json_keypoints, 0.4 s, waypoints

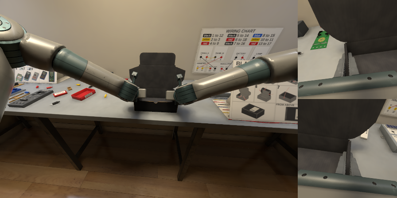R 696 -159 29, 83 -6 -55, -7 -100 0, 9. L 714 70 37, 84 -6 -54, -7 -100 0, 9. Base. Head 0 32. Camera 143 1 363, 85 0 -53, 0 -100 0
{"right": {"points": [596.6, -152.0, 95.5, 697.4, -144.5, 29.2, 695.2, -173.8, 29.0]}, "left": {"points": [613.2, 77.6, 102.5, 712.7, 55.7, 37.4, 714.9, 84.6, 37.5]}, "base": [0.0, 0.0, 0.000], "head": [0.001, 0.557]}

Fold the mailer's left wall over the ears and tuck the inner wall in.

{"right": {"points": [595.4, -153.3, 84.9, 698.8, -146.4, 22.8, 696.8, -174.7, 22.8]}, "left": {"points": [613.0, 80.1, 74.1, 716.2, 58.7, 15.1, 718.2, 86.7, 15.1]}}
